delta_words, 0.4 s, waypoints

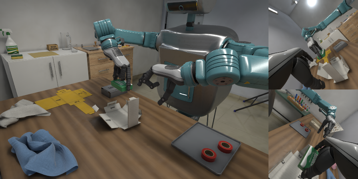R -44 238 597, 0 100 0, 59 0 -81, 55, tips 15 0 125, 15 96 126, 6 45 63. L 59 217 475, -40 87 28, 72 49 -49, 52, tips 15 -1 124, 15 -92 125, 6 -44 74. Base. Camera 408, 1 40 91, 100 -3 0

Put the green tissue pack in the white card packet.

R right 2 up 1 tipaway 0 close 15t500505500i500496501m500500500 L right 2 near 1 tipaway 0 open 1t501500500i500500500m500501500 B502494498
